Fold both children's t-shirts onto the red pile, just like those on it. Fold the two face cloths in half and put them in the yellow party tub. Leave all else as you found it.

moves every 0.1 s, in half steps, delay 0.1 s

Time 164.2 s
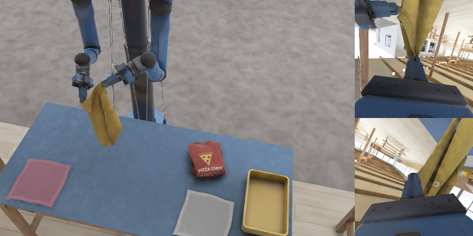C550 R389814538511537408571562533002e377831662 L420777531414525456546500411002e478826605

hold
hold
hold
hold
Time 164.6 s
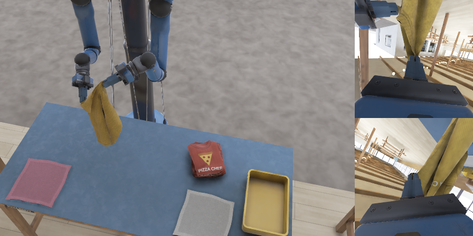C550 R389814538511537408571562533002e377831662 L420777531414525456546500411002e478826605

hold
hold
hold
hold
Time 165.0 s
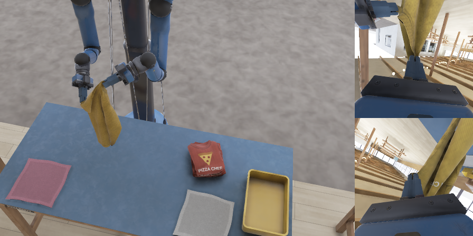C550 R389814538511537408571562533002e377831662 L420777531414525456546500411002e478826605

hold
hold
hold
hold
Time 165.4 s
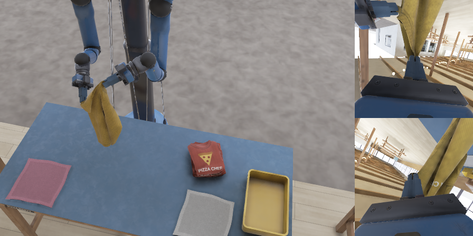C550 R389814538511537408571562533002e377831662 L420777531414525456546500411002e478826605

hold
hold
R500500500500500500500
hold
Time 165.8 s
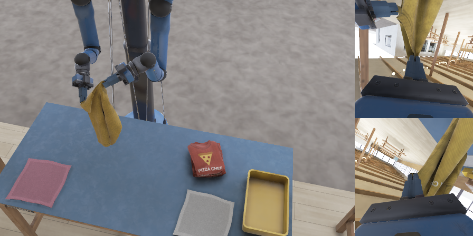C550 R389814538511537408571562533002e377831662 L420777531414525456546500411002e478826605

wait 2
R498500501501500502540
R498500501501500502540
R498502501502500499540
R498502501502500499540
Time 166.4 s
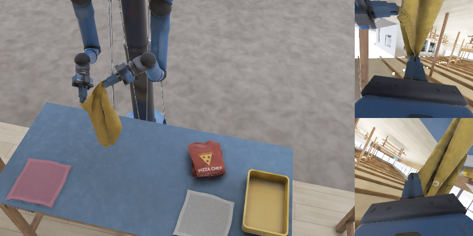C550 R389813538511536407571562533002e377831662 L420777531414525456546500411002e478826605

R500498500500500500538
hold
R501498502
hold
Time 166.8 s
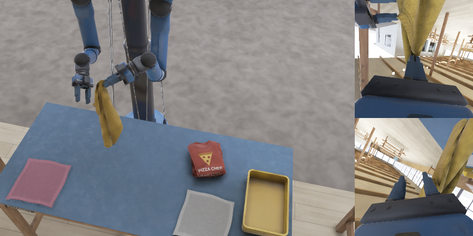C550 R388814538511536408571562533047e377831662 L420776531414525455546500411002e478826605

hold
hold
R500500500
R492510511503500501500
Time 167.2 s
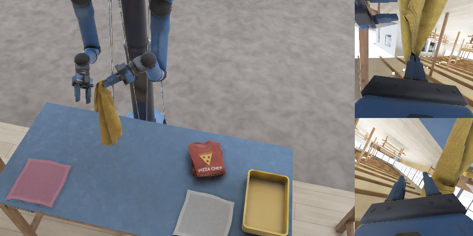C550 R389814538511536408571562533047e377831662 L420776531414525455546500411002e478826605

R480524527504496500500
R471540539508492498500
R466550546508490498500
R478558544508488498500
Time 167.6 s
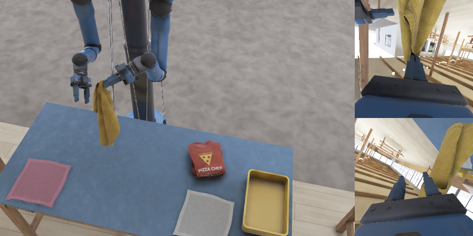C550 R385819543514540409571560537047e378831668 L420777531414525456546500411002e478826605

R493564533507486501500
R501566527506484503500
R505568525505482504500
R506572524506480506500
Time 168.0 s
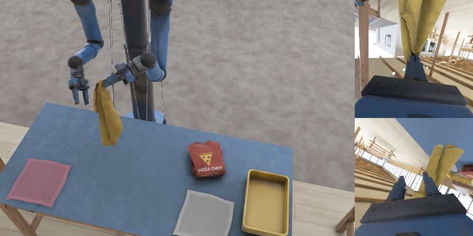C550 R382833551524544414566558548047e380830678 L420776532414525455546500411002e478826605

R505574522506480506500
R505576522507480505500
R506578519507480505500
R506580515506480506500
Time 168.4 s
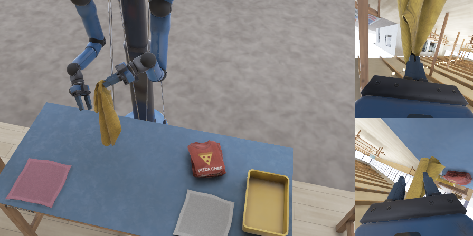C550 R383849556535549420555558560047e383829680 L420777531414525455546500411002e478826605

R505584513506480506500
R504582511505482504500
R505578509505484504500
R505564504505486504500
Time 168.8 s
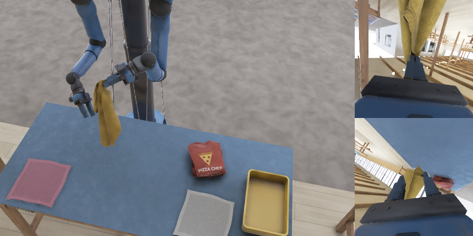C550 R384868559544554428543558569047e383830678 L420777531414525455546500411002e478826605

R503546501504490503500
R501528502502494504500
R501510502501498502500
hold
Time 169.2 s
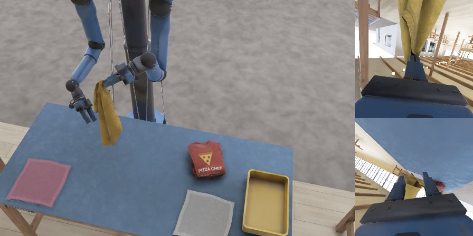C550 R385879560548556433536557574047e382830674 L420777531414525455546500411002e478826605

hold
hold
hold
hold
R502498499503498496500 L502496504499504498500
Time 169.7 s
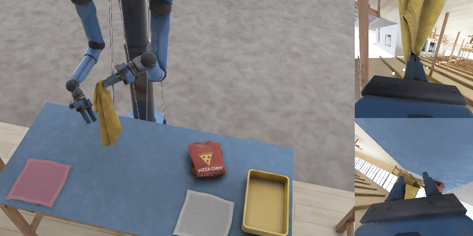C550 R385879560548557433536557574047e382830674 L420777531414525455546500411002e478826605

R503498496504494491500 L503494510499508498500
R505496493506492485500 L505492513500510500500
R507496492509490484500 L505490513500514500500
R507496492509490484500 L505488513500516500500
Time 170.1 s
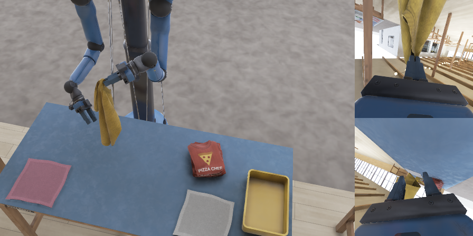C550 R386879559554555437537552577047e381831670 L421776533412526460542500409002e478825604

R507496492509490484500 L506488515500514500500
R510496492509490484500 L507488517501514502500
R510496492508490482500 L505488518500516500500
R508496493508490482500 L505490518500516500500
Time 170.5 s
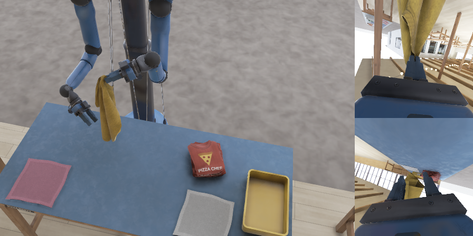C550 R388878557566552445537542583047e378831662 L422773536408525470531500405002e480824600

R507496492509490484500 L507488517500514500500
R507496492509490484500 L506488515500514500500
R507496492509490484500 L506490515500516500500
R508496493509490484500 L506490515500516500500
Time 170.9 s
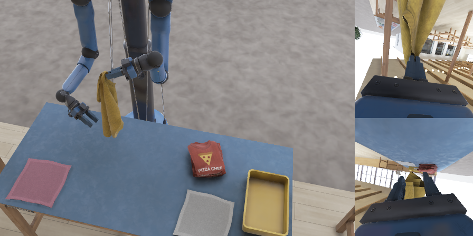C550 R389877556576545454535531589047e375831654 L423771540405526480520500402002e481822596

R508496493508490482500 L504488516500514500500
R507496492508490482500 L505488518500514500500
R509494491509488484500 L505488518500516500500
R510496492509488484500 L506488515500516500500
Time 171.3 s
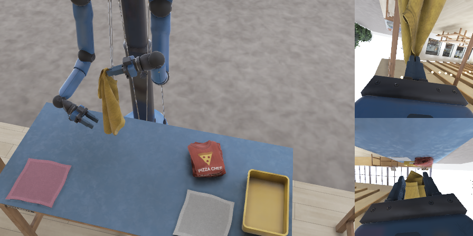C550 R391877554585537463532520593047e371830645 L424768544404526491509500400002e482820593

R508496493509490484500 L506490515501514502500
R508496493509490484500 L506490515501514502500
R508496493509490484500 L507488517500516500500
R508496493509492484500 L506488515500514500500
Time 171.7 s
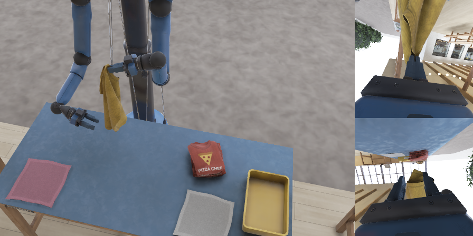C550 R393876552592528473525509596047e367827635 L426766547403525502498500400002e483818590

R508496493507492485500 L503490514500512500500
R504498495505492488500 L502494512500510500500
R503498496503496494500 L502496508500508500500
R502498499503498496500 L502496504
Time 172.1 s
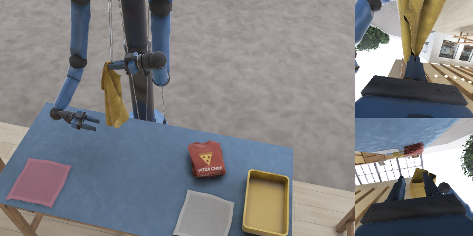C550 R394875551596518480520501598047e364823626 L427764550404526511488500401002e483816587

hold
hold
hold
hold
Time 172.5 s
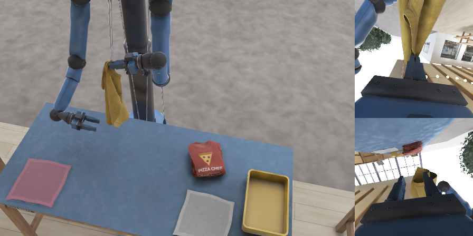C550 R395875550597517481519500598047e363823624 L427764550404526513487500401002e483816586

hold
hold
hold
hold
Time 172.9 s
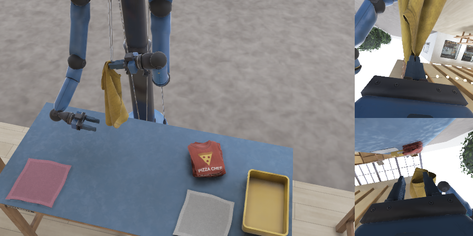C550 R395875550597517481519500598047e363823624 L427764550404526513487500401002e483816586

hold
hold
hold
hold
R511498499500496500500 L500496500
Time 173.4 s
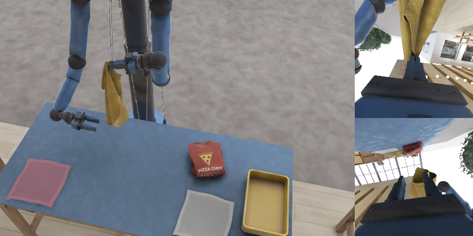C550 R395875550597517481519500598047e363823624 L427764550404526513487500401002e483816586

R520494496500492500500 L500494500
R527492495499490498500 L500492500
R531492494501488497500 L501492502
R536490494501488497500 L501492502
